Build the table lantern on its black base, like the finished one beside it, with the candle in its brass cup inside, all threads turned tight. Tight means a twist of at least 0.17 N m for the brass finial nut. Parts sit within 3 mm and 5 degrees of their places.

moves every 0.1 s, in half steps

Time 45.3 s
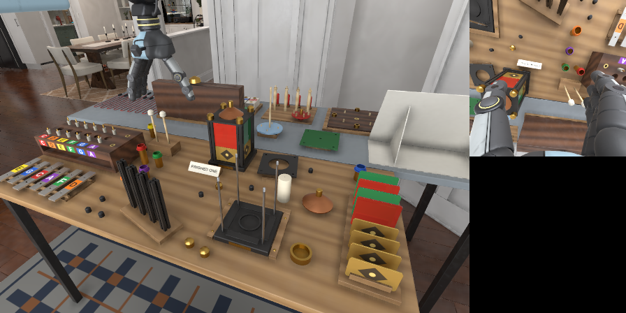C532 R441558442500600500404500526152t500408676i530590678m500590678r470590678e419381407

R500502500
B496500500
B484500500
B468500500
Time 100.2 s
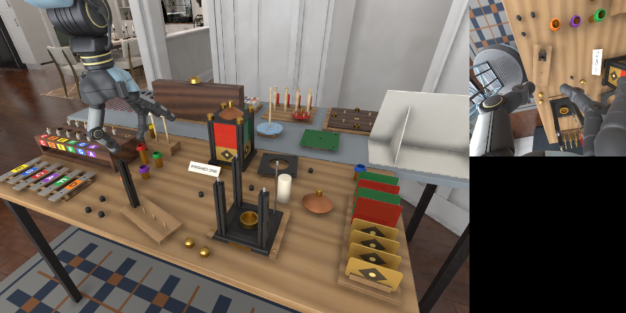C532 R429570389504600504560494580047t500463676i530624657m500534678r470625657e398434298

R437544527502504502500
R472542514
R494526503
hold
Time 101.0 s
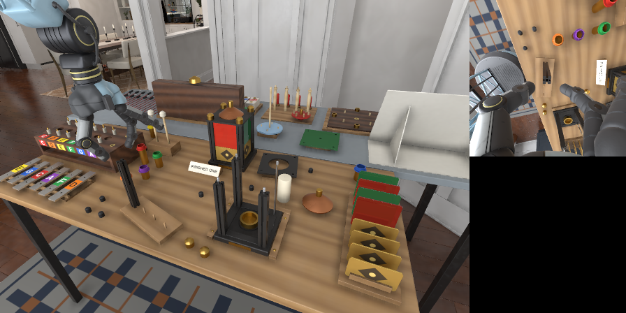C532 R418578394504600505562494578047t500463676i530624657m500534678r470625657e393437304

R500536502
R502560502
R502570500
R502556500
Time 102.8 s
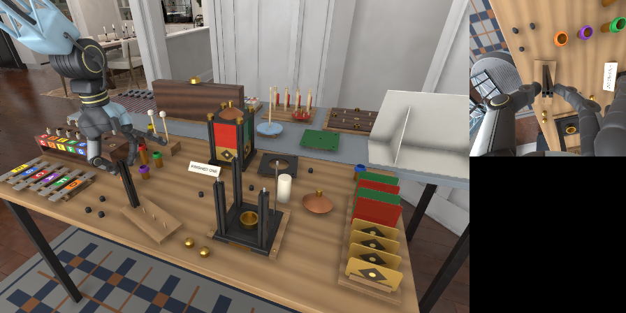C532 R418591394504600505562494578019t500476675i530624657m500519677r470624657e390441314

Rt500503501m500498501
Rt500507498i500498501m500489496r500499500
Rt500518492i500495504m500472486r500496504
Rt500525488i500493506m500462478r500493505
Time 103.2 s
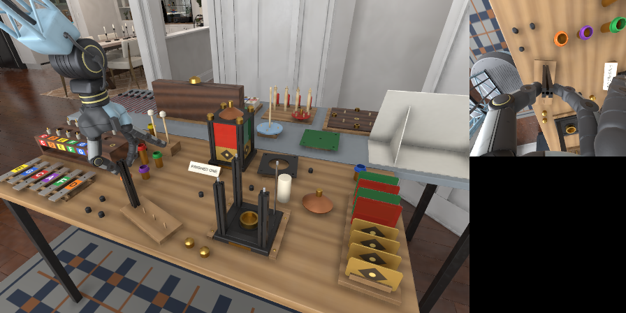C532 R418591394504600505562494578014t500479675i530619662m500516677r470620661e390441314

Ri500494505m500464479r500493506
Rt500525488i500495504m500462478r500492506
Ri500495504r500492505
Ri500496503m500461478r500492505
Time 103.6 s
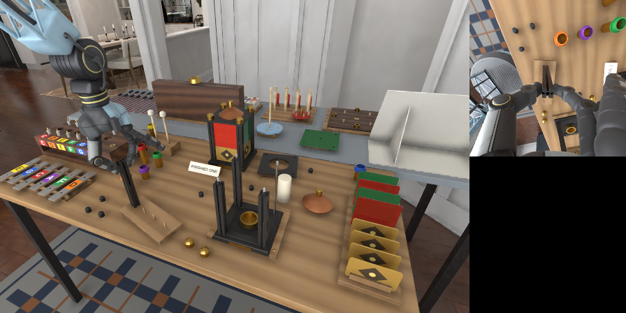C532 R418591395504600505562494578013t500480674i530611668m500516676r470610668e390441314

Rt500525488i500497502r500493504
Rr500492505
hold
hold
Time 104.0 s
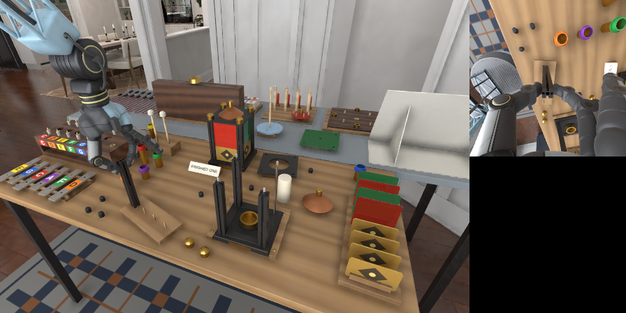C532 R418591395504600505562494578012t500480674i530608670m500516676r470601674e390441314

R500500500i500499501
hold
hold
hold
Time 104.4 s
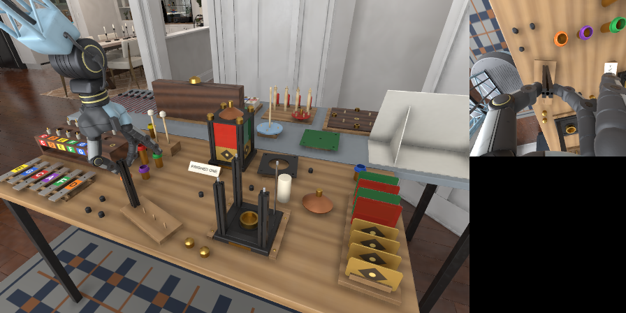C532 R418591395504600505562494578012t500480674i530606671m500516676r470600675e390441314

R502468500
R506432499
R527398494500496500500
R555386492500494500500
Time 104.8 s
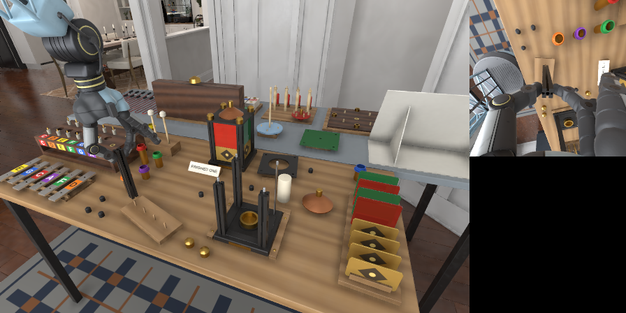C532 R420580394504600505562494578012t500480674i530606672m500516676r470600675e394437305

R585388488500492500500
R607398485500492500500
R623414483498490500500
R631422483498488500500
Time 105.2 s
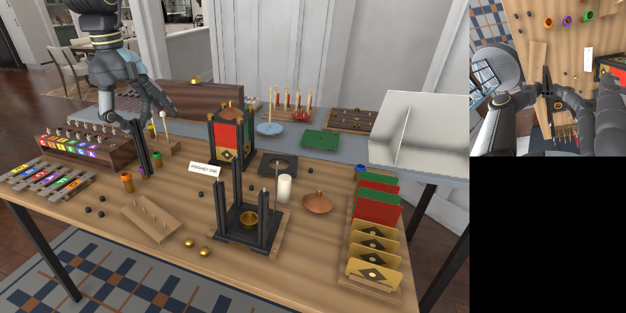C532 R439559391503600506557494582012t500480674i530606672m500516676r470600675e404432293

R635432481498488498500e525496488
R636438479500490498500
R639446480500490498500
R643450482500488498500
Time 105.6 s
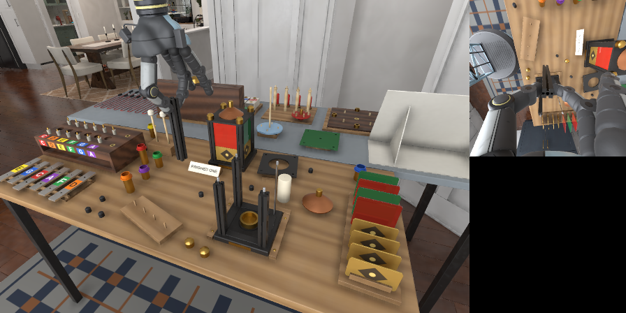C532 R466545388503600506550494586012t500480674i530606672m500516676r470600675e409432292

R645458481500488498500
R643464480500488500500
R647470479500490500500
R649478479500490498500e540524567
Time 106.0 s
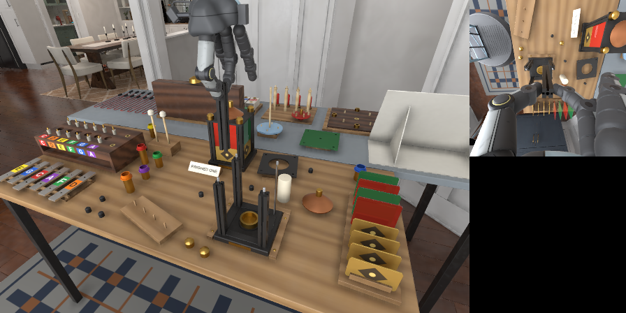C532 R495537383502600506543494590012t500480674i530606672m500516676r470600675e416435302

R643492480500492498500e544530570
R629508482500494498500
R593528487500496498500
R553540492
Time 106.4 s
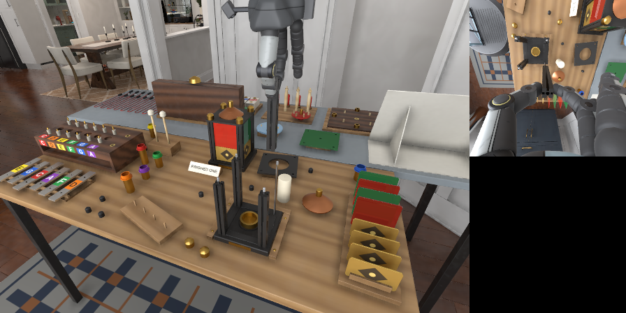C532 R521538380501600505538495592012t500480674i530606672m500516676r470600675e425441315

R516532498
hold
R500502500
hold
